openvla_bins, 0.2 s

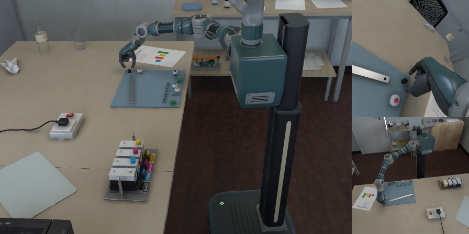R -255 -275 2118, 5 82 57, -99 -2 12, 17, tips 15 24 124, 15 69 125, 7 43 74, -10 40 66, -21 39 59. Base. Camera 1768, -5 -82 -57

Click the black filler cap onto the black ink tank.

129 132 131 128 127 127 45 128 128 128 128 128 128 128 128 128 128 128 128 128 128 128 128 128 128
